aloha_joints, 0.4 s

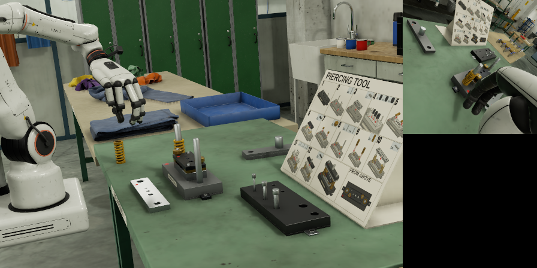R joints -44 -25 131 -73 108 80, 354 81 146, 4 -5 -100, 44 -90 6, 58, tips 21 27 176, 34 106 178, 9 106 177, -14 57 93, -31 56 84. Torso joints 397. Base. Camera 129 -1501 469, 27 93 -24, 95 -30 -9
[-0.776, -0.439, 2.290, -1.267, 1.878, 1.402, 0.42, 0.021, 0.027, 0.176, 0.034, 0.106, 0.178, 0.009, 0.106, 0.177, -0.014, 0.057, 0.093, -0.031, 0.056, 0.084, 0.397, 0.000, 0.000, 0.000]

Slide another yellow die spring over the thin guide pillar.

[-0.893, -0.418, 2.374, -1.196, 1.871, 1.565, 0.42, 0.021, 0.027, 0.176, 0.034, 0.106, 0.178, 0.009, 0.106, 0.177, -0.014, 0.057, 0.093, -0.030, 0.056, 0.084, 0.397, 0.000, 0.000, 0.000]
